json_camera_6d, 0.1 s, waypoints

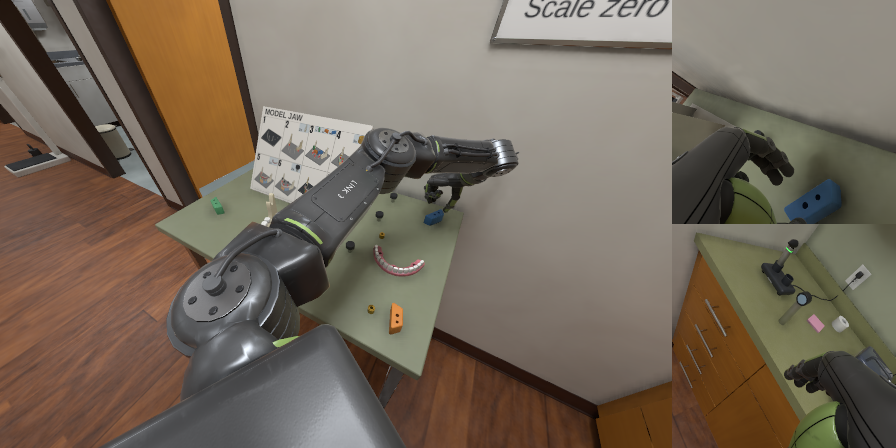R 548 282 -17, 1 75 66, 100 -1 -1, 96, tips 15 -12 123, 21 106 124, 4 106 125, -13 107 122, -28 104 102. L 316 -63 717, 0 75 66, 48 58 -66, 39, tips 15 -20 124, 23 -74 125, 6 -74 125, -10 -40 66, -21 -39 60. Base. Head 60 41. Camera 1358, 0 -75 -66
{"right": {"position": [0.548, 0.282, -0.017], "rotation": [0.000, -0.657, 0.754, 1.000, -0.008, -0.007], "gripper": 0.096, "thumb": [0.015, -0.012, 0.123], "index": [0.021, 0.106, 0.124], "middle": [0.004, 0.106, 0.125], "ring": [-0.013, 0.107, 0.122], "little": [-0.028, 0.104, 0.102]}, "left": {"position": [0.316, -0.063, 0.717], "rotation": [0.878, -0.316, 0.360, 0.479, 0.581, -0.658], "gripper": 0.039, "thumb": [0.015, -0.020, 0.124], "index": [0.023, -0.074, 0.125], "middle": [0.006, -0.074, 0.125], "ring": [-0.010, -0.040, 0.066], "little": [-0.021, -0.039, 0.060]}, "base": [0.000, 0.000, 0.000], "head": [1.047, 0.718]}

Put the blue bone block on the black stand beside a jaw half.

{"right": {"position": [0.548, 0.282, -0.017], "rotation": [0.000, -0.657, 0.754, 1.000, -0.008, -0.008], "gripper": 0.096, "thumb": [0.015, -0.012, 0.123], "index": [0.021, 0.106, 0.124], "middle": [0.004, 0.106, 0.125], "ring": [-0.013, 0.107, 0.122], "little": [-0.028, 0.104, 0.102]}, "left": {"position": [0.316, -0.063, 0.718], "rotation": [0.878, -0.317, 0.359, 0.479, 0.582, -0.657], "gripper": 0.040, "thumb": [0.015, -0.020, 0.124], "index": [0.023, -0.074, 0.125], "middle": [0.006, -0.073, 0.125], "ring": [-0.010, -0.040, 0.066], "little": [-0.021, -0.039, 0.060]}, "base": [0.000, 0.000, 0.000], "head": [1.039, 0.720]}
